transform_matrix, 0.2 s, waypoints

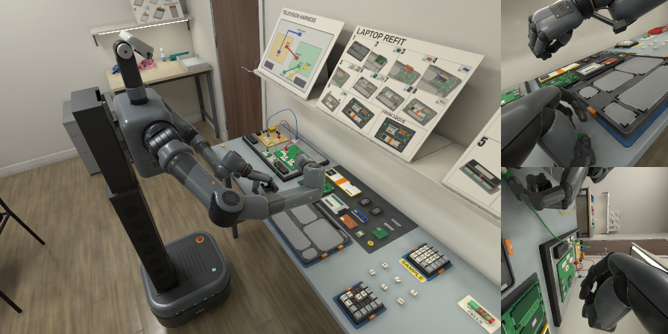R 604 -300 116, 71 30 -64, -24 95 19, 0, tips 13 47 105, 24 46 107, 6 44 75, -13 40 67. L 415 -275 14, -1 -42 -91, -95 30 -13, 9, tips 17 -28 107, 26 -65 109, 6 -43 74, -13 -40 66. Base. Camera -11 -1042 877, 33 71 -62, 89 -46 -6
right matrix: -0.664 -0.235 0.710 0.604 -0.016 0.954 0.301 -0.300 -0.748 0.188 -0.637 0.116; gripper: 0.000; thumb: 0.013 0.047 0.105; index: 0.024 0.046 0.107; middle: 0.006 0.044 0.075; ring: -0.013 0.040 0.067
left matrix: -0.326 -0.945 -0.010 0.415 -0.856 0.299 -0.422 -0.275 0.402 -0.129 -0.907 0.014; gripper: 0.009; thumb: 0.017 -0.028 0.107; index: 0.026 -0.065 0.109; middle: 0.006 -0.043 0.074; ring: -0.013 -0.040 0.066
base: 0.000 0.000 0.000

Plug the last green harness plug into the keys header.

right matrix: -0.663 -0.235 0.710 0.604 -0.017 0.954 0.300 -0.300 -0.748 0.187 -0.637 0.116; thumb: 0.017 0.042 0.107; index: 0.024 0.050 0.108; middle: 0.006 0.044 0.074
left matrix: -0.305 -0.950 -0.065 0.420 -0.853 0.303 -0.426 -0.267 0.424 -0.074 -0.903 0.028; gripper: 0.010; middle: 0.006 -0.044 0.074
